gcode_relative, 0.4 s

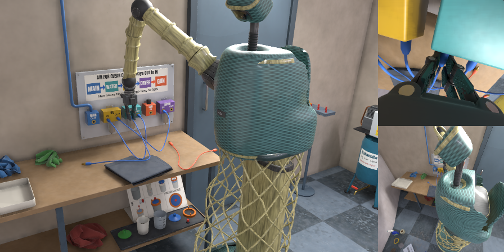R 319 -771 1011, -1 4 -100, -100 2 1, 15. Base. Camera 1121 1188 1774, -50 -79 -36, -85 53 3

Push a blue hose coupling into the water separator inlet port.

G91 G1 X-1.2 Y-10.0 Z-0.2 A0.0 B0.0 C0.0 S0.0
